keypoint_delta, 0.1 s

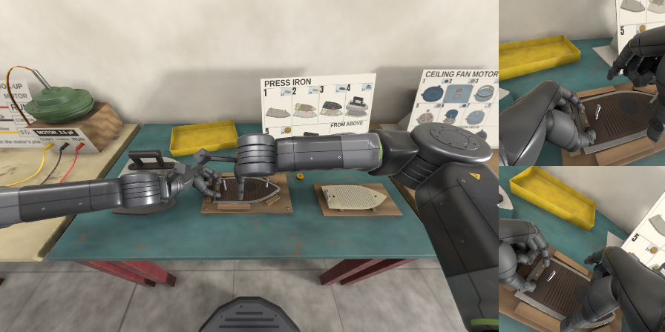R -26 403 320, -11 99 -1, -3 1 100, 72, tips 15 -12 123, 15 105 124, 6 43 74, -10 40 66, -22 39 60. L -102 442 318, 62 78 2, 3 0 -100, 22, tips 16 -21 125, 15 -73 125, 6 -44 74, -10 -40 66, -22 -39 59. Base. Head 0 37. Camera 479, 0 73 68, 100 0 0

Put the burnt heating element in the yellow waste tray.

R500500500500500496500500505t500500501i500500500m500500500r500500499l500500500 L500500500499500511500500488t500490497i501509498m500500497r500500497l501500497 B500500500
